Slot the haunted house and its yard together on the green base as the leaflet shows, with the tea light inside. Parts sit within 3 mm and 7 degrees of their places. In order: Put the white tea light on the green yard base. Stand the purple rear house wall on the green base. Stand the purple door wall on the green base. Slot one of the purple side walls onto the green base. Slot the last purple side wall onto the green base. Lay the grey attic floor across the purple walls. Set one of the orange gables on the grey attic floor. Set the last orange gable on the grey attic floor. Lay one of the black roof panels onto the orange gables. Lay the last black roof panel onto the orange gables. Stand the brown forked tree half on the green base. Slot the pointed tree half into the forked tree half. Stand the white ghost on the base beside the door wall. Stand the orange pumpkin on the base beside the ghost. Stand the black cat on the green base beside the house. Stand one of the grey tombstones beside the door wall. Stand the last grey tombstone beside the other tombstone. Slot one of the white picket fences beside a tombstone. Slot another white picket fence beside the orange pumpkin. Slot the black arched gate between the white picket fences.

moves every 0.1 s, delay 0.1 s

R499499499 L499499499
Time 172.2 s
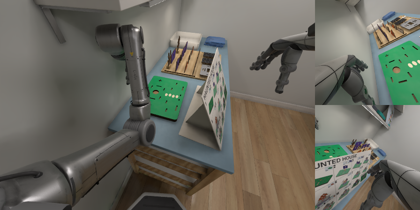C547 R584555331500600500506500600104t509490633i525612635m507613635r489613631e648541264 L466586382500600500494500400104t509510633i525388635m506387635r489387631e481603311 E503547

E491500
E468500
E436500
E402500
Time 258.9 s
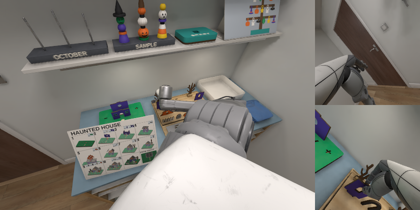C547 R506662413517598514466492594000t517543633i518558635m507547576r489543568e584605339 L352632217461589525575546453104t509510633i525388635m506387635r489387631e430614115 E442547

R470467483501491499500t503529486m500500497r500500497e494486517
R460475478501488499500t503530486m500500497r500501497
R454484476500486499500t503529486m500500497r500501497
R452489475500486499500t503529486m500500497r500501497
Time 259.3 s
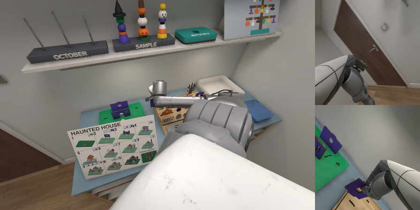C547 R492650406516597518452492588000t517542634i518558635m507547573r489544564e581600346 L352632217461589525575546453104t509510633i525388635m506387635r489387631e430614115 E442547

R452491474500486499500t503529486m500500497
R452492474500485499500t503529486m500500497r500501498
R452493475500485499500t503529486m500501497e469506515
R451493474500485499500t503529486r500501499e465506515
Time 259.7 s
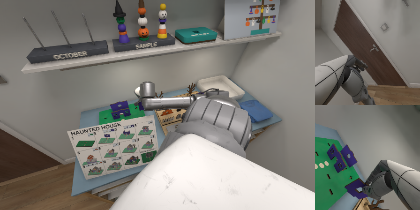C547 R471647395514597522435492575000t517542634i518558635m507548569r489545561e570603352 L352632217461589524575546453104t509510633i525388635m506387635r489387631e431614115 E442547

R451492474500485499500t503529486r500501499e462506514
R452493475499486498500t503529486
R452493475499486497500t503529486
R451493475498486497500t503529486
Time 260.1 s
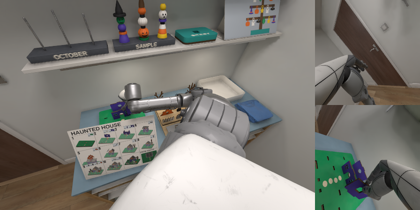C547 R450644385513596525420495560000t517543634i518558635m507549568r489546560e554606358 L352632217461589524575546453104t509510633i525388635m506387635r489387631e431614115 E442547

R451492475498486497500t503529486
R452492475498486497500t503529486
R453492475498485497500t503529486
R452493476498485497500t503529486
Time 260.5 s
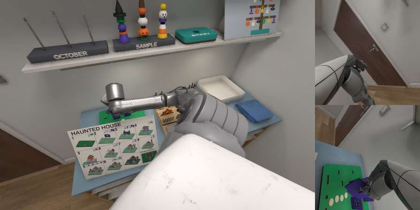C547 R429641374513596525409501542000t517543634i518558635m507549568r489546560e534608362 L353632217461589524575546453104t509510633i525388635m506387635r489387631e431614115 E442547

R454495480498484497500t503529486
R458498486498483496500t503529486
R466503496498483496500t502529486
R475507506498483496500t502529486
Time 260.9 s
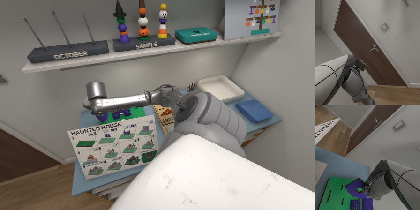C547 R410640367514596526402509519000t517543634i518558635m507549568r489546560e515606363 L353632217461589525575546453104t509510633i525388635m506387635r489387631e431614115 E442547

R485512516498483496500t502529486
R493516524497483496500t502529486
R501520532497483496500t502529486
R506522537498483497500t502529486
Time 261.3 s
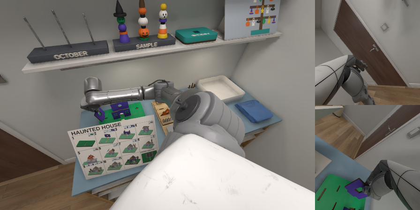C547 R403646374514595527402516493000t517543634i518558635m507549568r489546560e508600366 L353632217461589525575546453104t509510633i525388635m506387635r489387631e432614115 E442547

R508525539498483497500t502529486
R508524537498485496500t502529486
R507522528499489497500t502529486
R505520517499493499500t502529486
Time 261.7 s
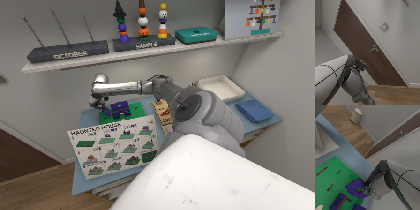C547 R405657390514595527407522470000t517543634i518558635m507549568r489546560e507595368 L353632217461589525575546453104t509510633i525388635m506387635r489387631e431614114 E442547

R503513507t502529486
R502506502500499500500t502529486
R502503499t502529486
R501501499t502529486
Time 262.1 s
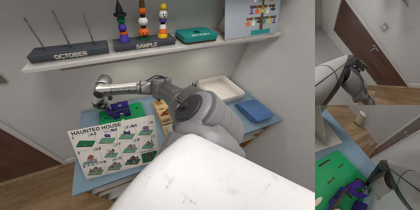C547 R406662393513595527409522465000t517543634i518558635m507549568r489546560e505595368 L353632217461589525575546453104t509510633i525388635m506387635r489387631e432614114 E442547

Rt502529486
Rt502529486
Rt502529486
Rt502529486
Rt502529486
Rt502529486
R502499500t502529486
Rt502529486
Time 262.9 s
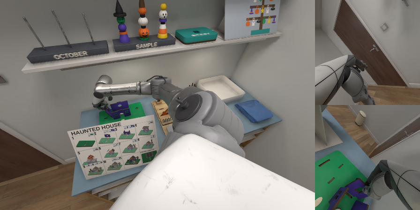C547 R406663393513595527409522465000t517543634i518558635m507549568r489546560e505595367 L353632217461589525575546453104t509510633i525388635m506387635r489387631e432614114 E442547

Rt502529486
Rt502529486
Rt502529486
Rt502529486
R503502501t502529486
R508506503501502501500t502529486
R509508503t502529486
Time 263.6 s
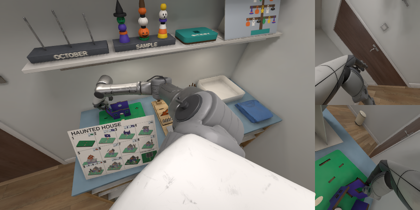C547 R407664394513595527409522466000t517543634i518558635m507549568r489546560e505596368 L353632217461589525575546453104t509510633i525388635m506387635r489387631e432614115 E442547

R504506501t502529486
R499504499500500501500t501529486
R498501499500500502500t501529486
R501499500499500505500t501529486
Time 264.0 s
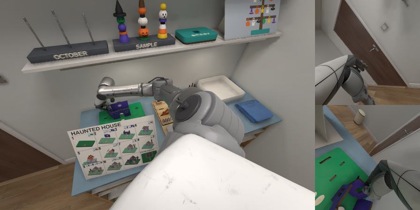C547 R408666394512595527408521467000t517543633i518558635m507549568r489546560e507597367 L353632217461589525575546453104t509510633i525388635m506387635r489387631e431614114 E442547

R507498501497500509500t501529486i506470483
R511498503495500512500t501529486
R513499504495500513500t501529486
R512500504496500512500t502529486
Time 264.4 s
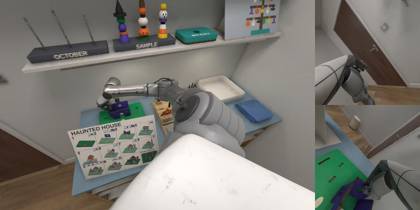C547 R410666395499597523406507467000t517543633i518558635m507549568r489546560e514599367 L353632217461589525575546453104t509510633i525388635m506387635r489387631e431614114 E442547

R510501503497500510500t502529486
R507501502498500506500t502529486
R503501500499500503500t502529486
Rt502529486
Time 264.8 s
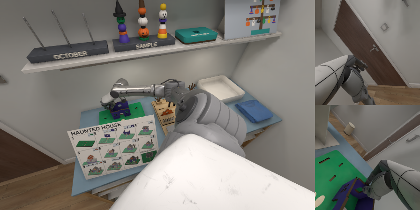C547 R413667396487597519406494467000t517543633i518558635m507549568r489546560e522600367 L353632217461589525575546453104t509510633i525388635m506387635r489387631e431614115 E442547

R501499499t502529486
Rt502529486
Rt502529486
Rt502529486
R502499500499500502500t502529486
R506500501499501505500t502529486
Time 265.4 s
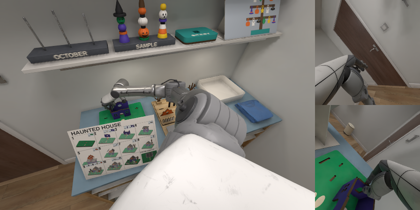C547 R413667396487597519406494467000t517543633i518558635m507549568r489546560e522601367 L353632217461589525575546453104t509510633i525388635m506387635r489387631e431614115 E442547

R507500501499501506500t502529486
R505501500t502529486
R502501500t502529486
Rt502529486
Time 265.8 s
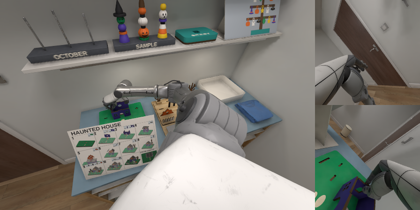C547 R414667396481597517406488467000t517543633i518558635m507549568r489546560e526602366 L353632217461589525575546453104t509510633i525388635m506387635r489387631e431614114 E442547

Rt502529486
Rt502529486
Rt502529486
Rt500515494i502484493
R500499499t500501500i500499500
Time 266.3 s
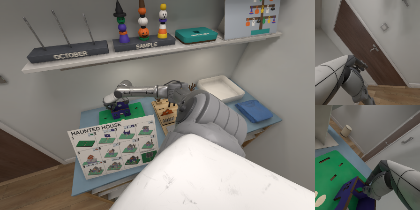C547 R414667396481597517406488468000t517543633i518558635m507549568r489546560e526602366 L353632217461589525575546453104t509510633i525388635m506387635r489387631e431614115 E442547

R500498499t500499500i501500500
Ri501501500
Rt500500499i500500499
Rt500500499i500501499
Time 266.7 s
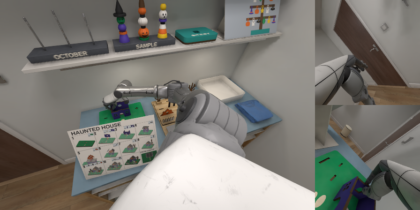C547 R414667396481597517406488468000t517540634i518560636m507549568r489546560e526602366 L353632217461589525575546453104t509510633i525388635m506387635r489387631e431614115 E442547

R501498499t499496500i499505500m500500501r500500501
R501497499t499493500i499508500m500500502r500498505
R502491499t499494501m500499508r500497507
R502481499i499503500m500499505r500497507e504490506
